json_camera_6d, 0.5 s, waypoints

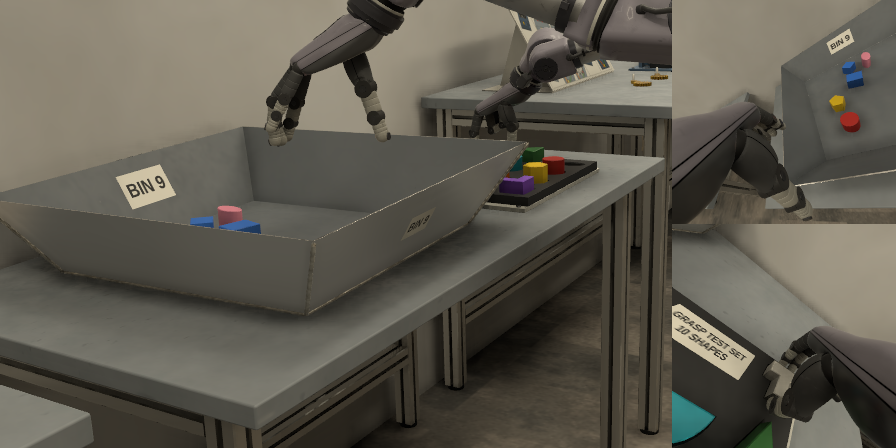R 317 -148 1970, 5 97 25, -82 -10 56, 41, tips 15 17 125, 23 73 126, 5 73 126, -12 43 56, -28 40 51. L -5 -106 1135, 6 96 26, 96 1 -26, 96, tips 15 12 123, 26 -105 124, 5 -106 125, -16 -106 122, -40 -102 103. Base. Camera 1149, -6 -96 -26
{"right": {"position": [0.317, -0.148, 1.970], "rotation": [-0.568, 0.234, -0.789, -0.822, -0.101, 0.561], "gripper": 0.041, "thumb": [0.015, 0.017, 0.125], "index": [0.023, 0.073, 0.126], "middle": [0.005, 0.073, 0.126], "ring": [-0.012, 0.043, 0.056], "little": [-0.028, 0.040, 0.051]}, "left": {"position": [-0.005, -0.106, 1.135], "rotation": [0.259, -0.266, 0.929, 0.964, 0.014, -0.265], "gripper": 0.096, "thumb": [0.015, 0.012, 0.123], "index": [0.026, -0.105, 0.124], "middle": [0.005, -0.106, 0.125], "ring": [-0.016, -0.106, 0.122], "little": [-0.040, -0.102, 0.103]}, "base": [0.000, 0.000, 0.000]}

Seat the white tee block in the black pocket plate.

{"right": {"position": [0.301, -0.188, 1.951], "rotation": [-0.558, 0.235, -0.796, -0.829, -0.099, 0.551], "gripper": 0.060, "thumb": [0.015, 0.008, 0.125], "index": [0.024, 0.084, 0.126], "middle": [0.005, 0.084, 0.126], "ring": [-0.012, 0.042, 0.061], "little": [-0.027, 0.038, 0.057]}, "left": {"position": [-0.005, -0.106, 1.135], "rotation": [0.259, -0.266, 0.929, 0.964, 0.014, -0.265], "gripper": 0.096, "thumb": [0.015, 0.012, 0.123], "index": [0.026, -0.105, 0.124], "middle": [0.005, -0.106, 0.125], "ring": [-0.016, -0.106, 0.122], "little": [-0.040, -0.102, 0.103]}, "base": [0.000, 0.000, 0.000]}
